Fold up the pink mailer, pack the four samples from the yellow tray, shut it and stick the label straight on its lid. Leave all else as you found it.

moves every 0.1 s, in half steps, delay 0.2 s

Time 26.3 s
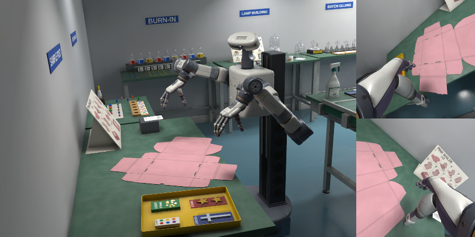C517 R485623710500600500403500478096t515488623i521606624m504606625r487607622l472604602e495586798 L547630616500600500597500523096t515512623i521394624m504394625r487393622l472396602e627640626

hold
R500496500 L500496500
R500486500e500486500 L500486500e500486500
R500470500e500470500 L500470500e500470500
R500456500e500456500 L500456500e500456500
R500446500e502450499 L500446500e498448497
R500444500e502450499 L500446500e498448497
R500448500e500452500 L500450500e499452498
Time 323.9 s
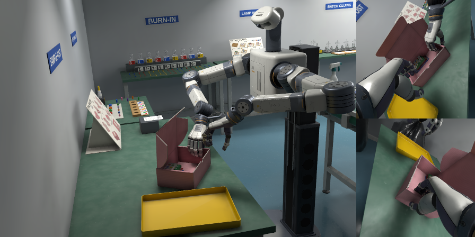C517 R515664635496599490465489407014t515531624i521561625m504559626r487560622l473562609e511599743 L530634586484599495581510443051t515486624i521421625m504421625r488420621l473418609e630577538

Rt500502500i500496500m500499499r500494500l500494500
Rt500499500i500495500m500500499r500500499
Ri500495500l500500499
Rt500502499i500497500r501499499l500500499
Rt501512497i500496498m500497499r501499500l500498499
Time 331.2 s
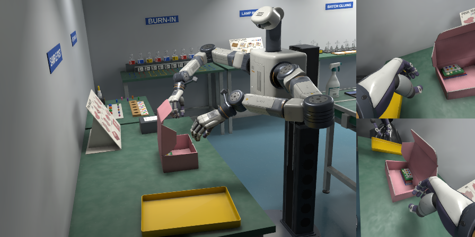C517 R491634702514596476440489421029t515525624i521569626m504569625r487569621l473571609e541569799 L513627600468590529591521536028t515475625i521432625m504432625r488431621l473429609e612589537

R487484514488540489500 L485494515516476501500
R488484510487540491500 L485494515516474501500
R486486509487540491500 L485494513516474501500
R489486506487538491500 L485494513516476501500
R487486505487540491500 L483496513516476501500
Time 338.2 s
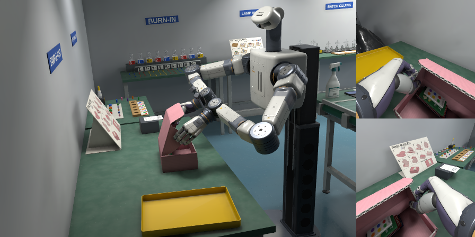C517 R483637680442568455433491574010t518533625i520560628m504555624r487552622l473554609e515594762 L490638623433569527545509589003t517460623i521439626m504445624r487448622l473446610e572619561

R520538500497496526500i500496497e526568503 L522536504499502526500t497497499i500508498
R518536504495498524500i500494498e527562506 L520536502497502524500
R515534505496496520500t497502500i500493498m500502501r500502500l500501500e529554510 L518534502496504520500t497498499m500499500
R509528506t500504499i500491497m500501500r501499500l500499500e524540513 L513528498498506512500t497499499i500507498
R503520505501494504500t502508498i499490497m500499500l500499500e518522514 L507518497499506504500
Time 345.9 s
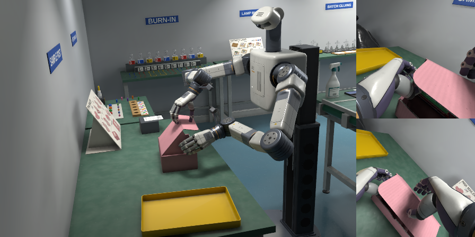C517 R497626650492600496411490455057t516511624i521582625m504582625r488583621l473585609e511594745 L496647623419552528544522587038t515480624i521423626m504430625r487429622l472425610e584626559

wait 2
Rt500501500
L502500498
L505500497
L507500495
L511500496
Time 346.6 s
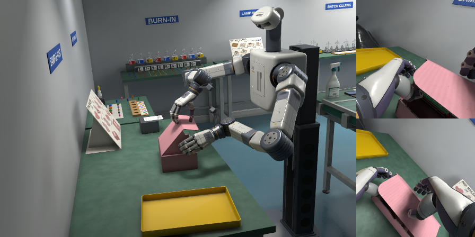C517 R497626650492600496411490455057t515511624i521582625m504582625r488583621l473585609e511594745 L496647623419552528544522587051t515486624i521420625m504421626r487420622l472418609e584626559

L516498499
Rt499501500 L524498503
L530498504
L534500505
L535498501e514496493
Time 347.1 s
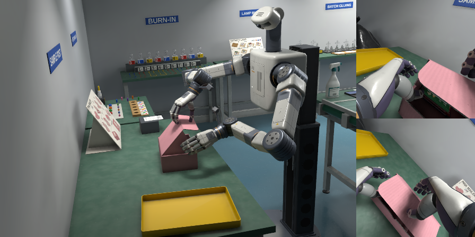C517 R497626650492600496411490455057t515511624i521582625m504582625r488583621l473585609e511594745 L499647623419552528544522587051t515486624i521420625m504421626r487420622l472418609e586626558

L532496494
L528496481
L525494468
L518490451
L509486445498504498500
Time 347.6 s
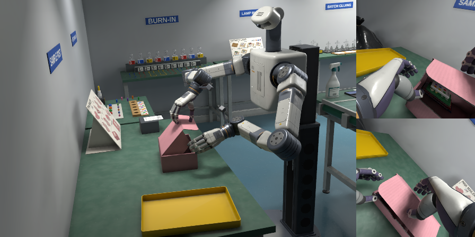C517 R497626650491600495411490455056t515511624i521582625m504582625r488583621l473585609e511593745 L507646622419552528544522587051t515486624i521420625m504421626r487420622l472418609e590625556

L495488454492514488500
L484488470488524479500
L478490479485528474500e509430465
L477492481485530474500e506432471
L478494479483530474500
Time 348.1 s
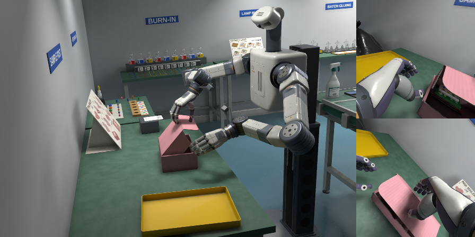C517 R497626650491600496411490455056t515511624i521582625m504582625r488583621l473585609e511594745 L509644612425559532553523582051t515486624i521420625m504421626r487420622l472418609e599613546

L478494479483530474500
L477492481483530474500
L477492483485530474500
L477492481485530473500
L477492481485530473500
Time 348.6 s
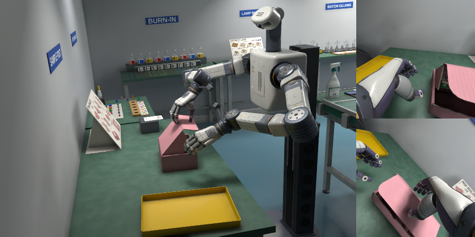C517 R497626650491600496411490455056t515511624i521582625m504582625r488583621l473585609e511594745 L504643607449577538575519563051t515486624i521420625m504421626r487420622l472418609e600599541

L477494481483530474500
L478494485484528476500
Rt500501501
hold
hold
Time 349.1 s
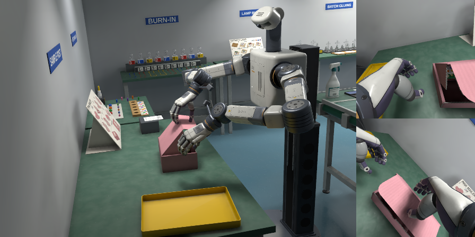C517 R497626650491600496411490455056t515511624i521582625m504582625r488583621l473585609e511594745 L500642603477590536591507541051t515486624i521420625m504421626r487420622l472418609e596591540

L500500500500500500500
Rt500500499
hold
hold
hold
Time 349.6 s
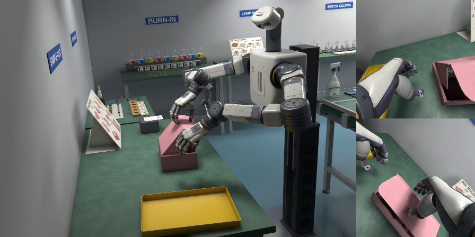C517 R497626650491600496411490455056t515512625i521582625m504582625r488583621l473585609e511594745 L499641603480591536592505538051t515486624i521420625m504421626r487420622l472418609e595591540

hold
L502500500
hold
hold
hold
L488500498496516501500
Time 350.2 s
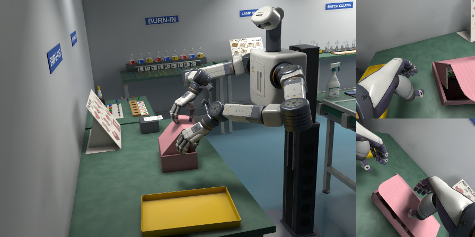C517 R497626650491600495411490455056t515511624i521582625m504582625r488583621l473585609e511594745 L499641603480591536592505538051t515486624i521420625m504421626r487420622l472418609e595591540

Rt501500500 L474500497491532502500
L464500495491542504500
L464500495491542504500
L466498495491542504500
L466498497489542504500e472486507
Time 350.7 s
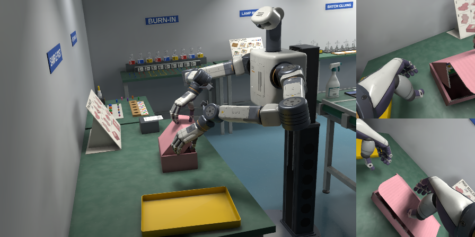C517 R497626650491600496411490455056t515511624i521582625m504582625r488583621l473585609e511594745 L495642602486593535598508518051t515486624i521420625m504421626r487420622l472418609e593590541

L464498497489542506500e465484509
L464500495489542504500
L466500495489542504500
L466500497491542504500
Rt500500501 L467502500491542506500
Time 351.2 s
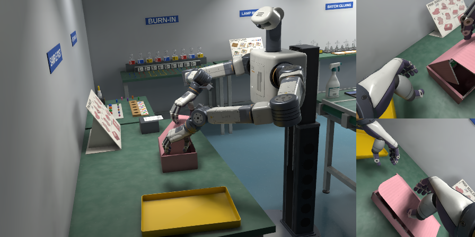C517 R497626650491600496411490455056t515511624i521582625m504582625r488583621l473585609e511594745 L487641601495595530598511483051t515486624i521420625m504421626r487420622l472418609e586587542

L467502502491544506500
L468504506489544506500
L468504508491542506500
L467506510491542506500
L467506512491542506500
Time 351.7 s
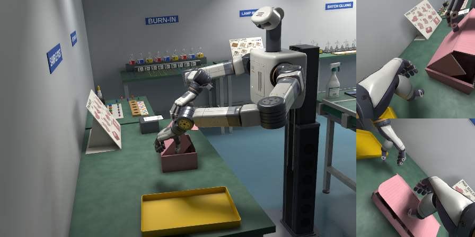C517 R497626650491600496411490455056t515511625i521582625m504582625r488583621l473585609e511594745 L480642601501597523585512449051t515486624i521420625m504421626r487420622l472418609e576590547

Rt500500499 L466508516491542506500
L467508520493542507500
L467510524492542509500
L468512526492542509500e442504554
L468512528492542509500e437502561
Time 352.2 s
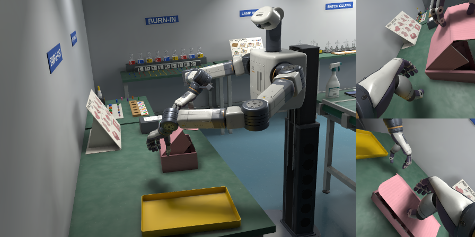C517 R497626650491600496411490455056t515511624i521582625m504582625r488583621l473585609e511594745 L472643605503599517561511422051t515486624i521420625m504421626r487420622l472418609e563594557

L467514532494542509500e440498565
L467518540494542509500e438502575
L467522551494542509500
L469532573495534507500
L473540595495526505500
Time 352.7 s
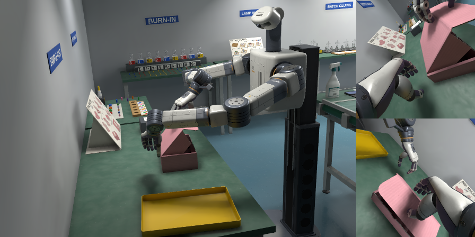C517 R497626650491600496411490455056t515511624i521582625m504582625r488583621l473585609e511594745 L464647612500599511530510405051t515486624i521420625m504421626r487420622l472418609e549595572

L482548611
L489550616498506502500
L496554613
Rt500501501 L501552606e487522556
L508540571
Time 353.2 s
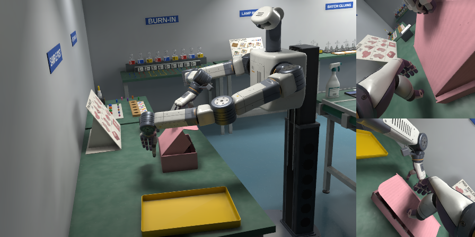C517 R497626650491600496411490455056t515511624i521582625m504582625r488583621l473585609e511594745 L459657636499600508514508401051t515486624i521420625m504421626r487420622l472418609e538599593

R500504500 L512520531
R498514498 L513508505
R497526495500500502500
R495536497497500504500 L504500499
R492538500497500505500 L500500500
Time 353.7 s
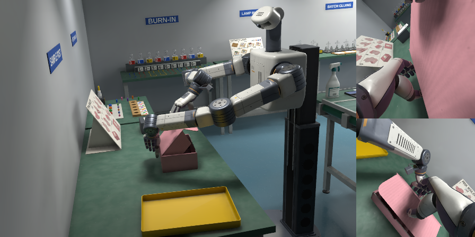C517 R497627650491600496411490455056t515511625i521582625m504582625r488583621l473585609e511594745 L461664648499600508514508401051t515486624i521420625m504421626r487420622l472418609e538603598

R488536500497500505500t501502499
R484534499497500505500
R482530498
R480526498497500505500i500498500m500499500r500494500l500494500
R488524500496500509500t500509500i500496500m500498500e503506507
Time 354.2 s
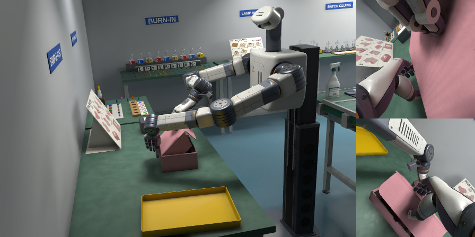C517 R495635649488599494412486455060t515508624i521582625m504582625r488583621l473585609e512599746 L462664648498600508514508401051t515486624i521420625m504421626r487420622l472418609e538603597

R496522501493502513500e504510509
R500516502e504510509
R498508502497500505500t500507500
R496506499t500504500i500499500
Rt500503500i500500501
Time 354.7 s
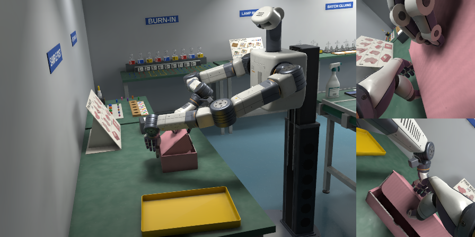C517 R493639649482598490413480456056t515510624i521580625m504581625r488577621l473579609e513601748 L462664648498600508514508401051t515486624i521420625m504421626r487420622l472418609e538603597

Rt500502500i500501500m500501500
Rt500502500
hold
Rt500502500 L498502500
Rt500502500
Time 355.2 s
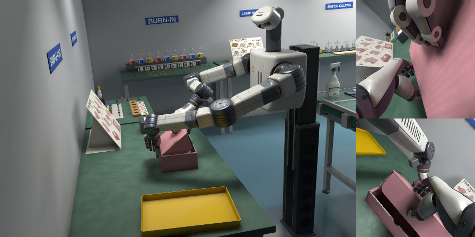C517 R493639649482598490413479455058t515509624i521581625m504581625r488577621l473579609e513602748 L462664648499600508514508401051t515486624i521420625m504421626r487420622l472418609e538603597

hold
hold
R507516504493500513500
R517530507489500524500
R522540511484500529500t499502501
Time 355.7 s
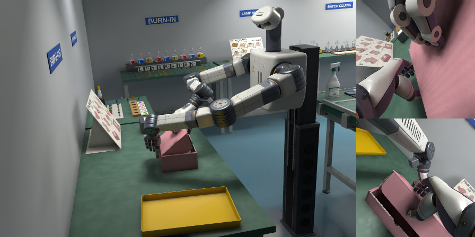C517 R493639649481598490413479455059t516508624i521581625m504581625r488577621l473579609e513602748 L461664648499600508514508401051t515486624i521420625m504421626r487420622l472418609e538603597

R519538508484500529500t499503501
R517538507486500528500t499505500i500498500
R515532507489500522500t499509500i500496500m500499500
R512518513497500505500i500495500e508510512 L498500500
R511504518507500487500i500493500m500497500r500499500l500499500e496484511
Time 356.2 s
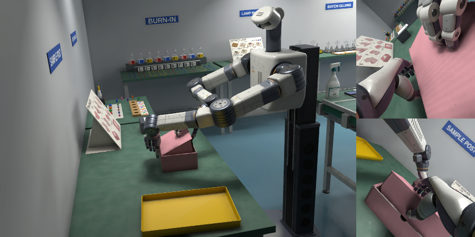C517 R498647650460589479421455459059t516508624i521583625m504582625r488577621l473579609e518612752 L461664648499600508514508401051t515486624i521420625m504421626r487420622l472418609e538603597

R509494524513500476500i500494500
R509496524516500473500m500498500
R513502517517500469500t499501500i499497500
R513512507517500465500t500496500i499502500m500502500r500506500l499506500
R512518500518500463500
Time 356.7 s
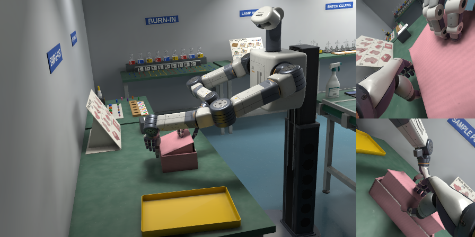C517 R501648655471595485416468457050t515516625i521580625m504581626r488577621l473578609e518610755 L461664648499600508514508401051t515486624i521420625m504421626r487420622l472418609e538603597

R513524498517500467500t500497500i500502500m500501499l500505500
R511524498514500472500e491490482
R508524500510500482500
R504520501506500491500
R504518501i501498500m500499500
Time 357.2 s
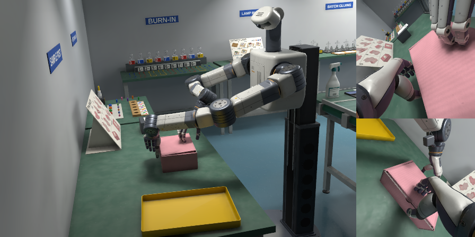C517 R504653656497600498411497455057t515512625i521584625m504583625r488582621l473585609e516607752 L461664648499600508514508401051t515486624i521420625m504421626r487420622l472418609e538603597

R502510500500500498500
Ri501497500
R500498500m500499501
R500488500i500496500
R498478500
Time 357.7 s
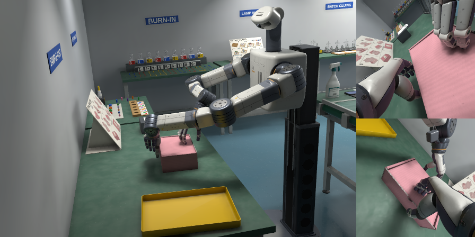C517 R505654656500600499411499455057t515512625i521584625m504583625r488582621l473585609e516607751 L461664648499600508514508401051t515486624i521420625m504421626r487420622l472418609e538603597

R496472499i499500500
R496480499i500501500
hold
hold
hold
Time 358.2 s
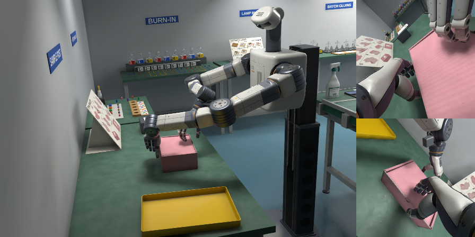C517 R504650656500600500411500454056t515512625i521582625m504582626r488582621l473585609e515605751 L461664648499600508514508401051t515486624i521420625m504421626r487420622l472418609e538603597

hold
hold
hold
L502500500
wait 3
R485484525496510509500t500511500i500488500m500488500r500488500l500489500 L494484501t500495500i500505500m500505500r500505500l500505500
R467470554492520521500 L487466502
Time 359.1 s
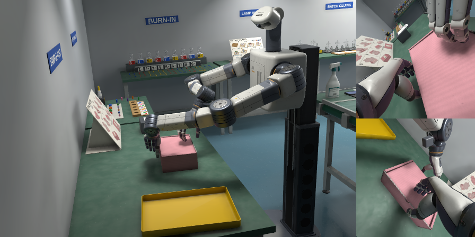C517 R504650656500600500411500455056t515512625i521582625m504582626r488582621l473585609e515605751 L461664648499600508514508401051t515486624i521420625m504421626r487420622l472418609e538603597

R457466583488524528500t500511500i500489500m500492500r500489500l500490500e521486580 L487452502i500501500m500501500
R463478594490520529500t500504500m500496500l500497500e529486591 L495452503t501487498i500506499m500503499
R469490604490514529500t500501500i500499500m500499500l500497500 L501450496t500496500i500503500
R475500603492508529500t500505498i500497499m500496499 L506454491t500491498i500507499m500504499
R476504607492506529500t500502500i500499500m500499500 L514460482t499506501i500498500m500499500
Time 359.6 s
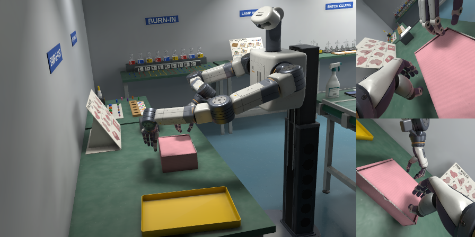C517 R496644672482598494407481469031t515523625i521569625m504570626r488569621l473573610e518603764 L460655648499600508514508401035t516476623i521427625m504426625r487425622l473423609e537599597

R477504605492506529500m500499500e575490605 L523468478498500498500m500498501
R477506605493506527500e578480599 L528478471496500497500
R479508606493504527500i500501500e585476593 L531484466496500499500
R478508608493504527500e589472585 L532492464496500499500
R478508608492506529500 L532496464496498499500
